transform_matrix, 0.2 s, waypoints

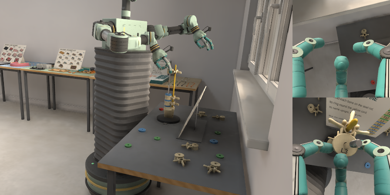R 447 21 304, 50 27 -83, 28 -95 -14, 37, tips 0 -25 135, 27 21 148, 18 -11 95. L 447 410 437, 52 28 -81, 69 -70 20, 50, tips 0 34 139, 39 -23 147, 18 11 95. Base. Camera 1461 -1083 523, -71 66 -25, 67 74 5
right matrix: 0.821 0.284 0.496 0.447 0.167 -0.949 0.266 0.021 0.547 -0.136 -0.826 0.304; gripper: 0.037; thumb: 0.000 -0.025 0.135; index: 0.027 0.021 0.148; middle: 0.018 -0.011 0.095
left matrix: 0.508 0.686 0.521 0.447 0.656 -0.700 0.282 0.410 0.558 0.199 -0.806 0.437; gripper: 0.050; thumb: 0.000 0.034 0.139; index: 0.039 -0.023 0.147; middle: 0.018 0.011 0.095
base: 0.000 0.000 0.000

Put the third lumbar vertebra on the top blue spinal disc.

right matrix: 0.777 0.296 0.555 0.447 0.118 -0.935 0.333 0.022 0.618 -0.194 -0.762 0.285; gripper: 0.023; thumb: 0.000 -0.020 0.132; index: 0.021 0.011 0.146
left index: 0.040 -0.023 0.147; middle: 0.017 0.011 0.095
